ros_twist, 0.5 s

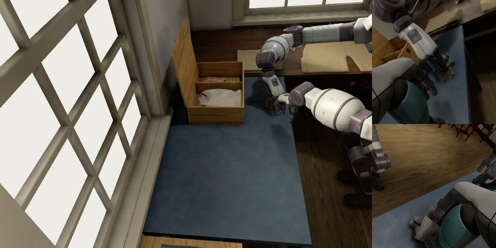R 652 25 50, 10 -19 -98, -49 84 -22, 17, tips 21 36 154, 30 73 155, 6 73 155. L 606 215 109, 0 0 -100, -47 88 0, 50, tips 21 -23 153, 30 -94 154, 5 -93 154. Base. Camera 829 1407 1156, 18 -72 -67, -98 -14 -11

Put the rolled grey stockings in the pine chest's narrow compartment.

right_twist: {linear: {x: -0.010, y: 0.021, z: 0.010}, angular: {x: -0.47, y: -0.27, z: -0.03}}
right_gripper: {position: 0.012}
right_thumb: {thumb_x: -0.001, thumb_y: 0.003, thumb_z: 0.001}
right_index: {index_x: 0.000, index_y: -0.002, index_z: 0.001}
right_middle: {middle_x: 0.000, middle_y: -0.004, middle_z: 0.001}
left_twist: {linear: {x: 0.000, y: 0.000, z: 0.000}, angular: {x: 0.00, y: 0.00, z: 0.00}}
left_gripper: {position: 0.050}
left_thumb: {thumb_x: 0.000, thumb_y: 0.000, thumb_z: 0.000}
left_index: {index_x: 0.000, index_y: 0.000, index_z: 0.000}
left_middle: {middle_x: 0.000, middle_y: 0.000, middle_z: 0.000}
cmd_vel: {linear: {x: 0.000, y: 0.000}, angular: {z: 0.000}}
